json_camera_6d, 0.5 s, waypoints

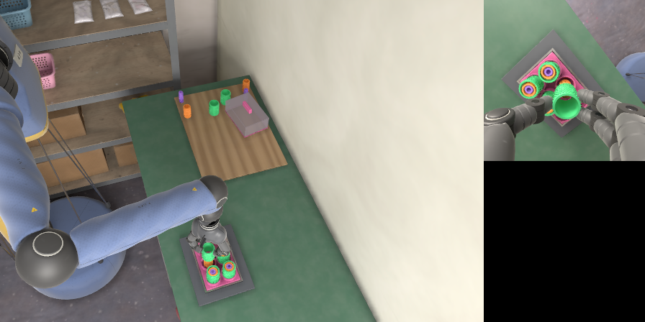R -108 288 1462, -6 59 81, -90 -38 20, 33, tips 0 -27 176, 15 28 178, -15 29 178. Camera 2363, 5 -59 -81
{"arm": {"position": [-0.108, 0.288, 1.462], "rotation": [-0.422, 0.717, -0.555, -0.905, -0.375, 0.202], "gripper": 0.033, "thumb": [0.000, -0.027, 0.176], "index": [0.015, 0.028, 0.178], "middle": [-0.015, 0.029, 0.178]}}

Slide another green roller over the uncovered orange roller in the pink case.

{"arm": {"position": [-0.109, 0.311, 1.494], "rotation": [-0.422, 0.720, -0.551, -0.904, -0.379, 0.197], "gripper": 0.018, "thumb": [0.000, -0.006, 0.168], "index": [0.015, 0.011, 0.173], "middle": [-0.015, 0.011, 0.172]}}
